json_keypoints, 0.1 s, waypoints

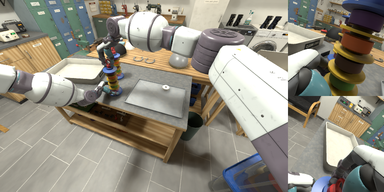R 869 207 251, 1 -1 -100, 53 85 -1, 21, tips 16 33 152, 34 73 154, 9 75 154. L 865 209 34, 40 -68 -62, -90 -41 -14, 87, tips 32 -5 153, 30 -110 155, 10 -114 154. Base. Head -2 45. Camera 205 -4 599, 71 -3 -70, -4 -100 0
{"right": {"points": [868.3, 208.4, 371.4, 858.2, 189.8, 251.6, 879.9, 224.0, 251.3], "thumb": [16.3, 33.1, 152.4], "index": [33.6, 73.4, 154.2], "middle": [9.3, 74.6, 154.4]}, "left": {"points": [816.3, 290.1, 108.5, 816.2, 187.1, 26.8, 912.9, 230.6, 42.1], "thumb": [31.7, -4.8, 153.0], "index": [29.9, -110.4, 154.9], "middle": [9.9, -114.2, 153.7]}, "base": [0.0, 0.0, 0.000], "head": [-0.038, 0.779]}

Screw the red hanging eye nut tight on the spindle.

{"right": {"points": [872.5, 208.4, 369.4, 865.0, 196.9, 249.5, 881.1, 216.7, 249.3], "thumb": [25.9, 59.1, 145.5], "index": [31.6, 61.7, 149.8], "middle": [8.3, 61.8, 148.8]}, "left": {"points": [816.3, 290.0, 94.6, 815.9, 188.4, 11.9, 910.6, 231.9, 24.7], "thumb": [21.4, -4.9, 153.0], "index": [29.9, -110.6, 154.9], "middle": [5.8, -111.4, 154.6]}, "base": [-0.1, -0.4, 0.001]}
